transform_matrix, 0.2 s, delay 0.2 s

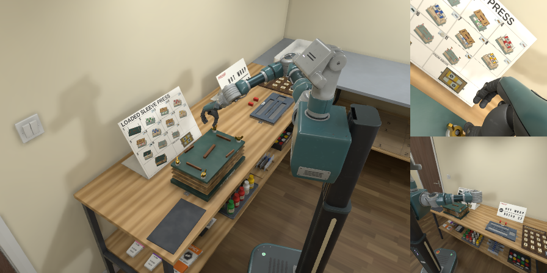R 499 -327 148, 0 0 -100, 95 -31 0, 36, tips 20 23 124, 24 74 125, 7 74 125, -10 40 66, -21 40 59. Base. Camera 191 928 1062, 20 -76 -61, -97 -26 0
matrix: 0.314 0.949 -0.003 0.499 0.949 -0.314 0.004 -0.327 0.003 -0.004 -1.000 0.148; gripper: 0.036; thumb: 0.020 0.023 0.124; index: 0.024 0.074 0.125; middle: 0.007 0.074 0.125; ring: -0.010 0.040 0.066; little: -0.021 0.040 0.059
base: 0.000 0.000 0.000

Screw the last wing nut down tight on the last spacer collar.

matrix: 0.306 0.952 -0.003 0.476 0.952 -0.306 0.003 -0.301 0.002 -0.004 -1.000 0.147; gripper: 0.039; thumb: 0.012 0.020 0.124; index: 0.023 0.075 0.125; middle: 0.006 0.073 0.125; ring: -0.010 0.041 0.065
base: 0.000 0.000 -0.001
